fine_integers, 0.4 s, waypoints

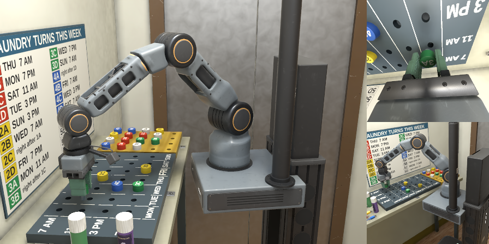R 515 244 87, 0 0 -100, 19 98 0, 32. Base. Camera 328 1158 540, -9 -95 -29, -99 10 -2
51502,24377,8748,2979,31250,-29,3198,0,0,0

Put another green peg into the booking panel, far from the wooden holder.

51825,25005,8238,2984,31233,37,2220,5,0,0
